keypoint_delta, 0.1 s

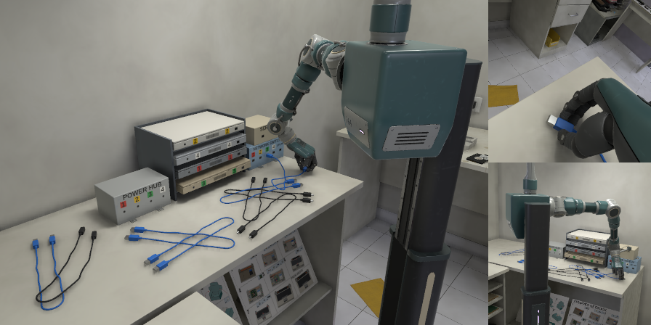R 240 623 1452, 7 98 18, 94 0 -34, 10, tips 15 34 124, 23 60 125, 6 60 125, -10 43 56, -22 42 50. Base. Camera 639, 0 38 92, 100 1 0

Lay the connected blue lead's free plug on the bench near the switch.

R500500500496500502504500499t500499500i500501500m500502500r500500500l500500500 B500500500
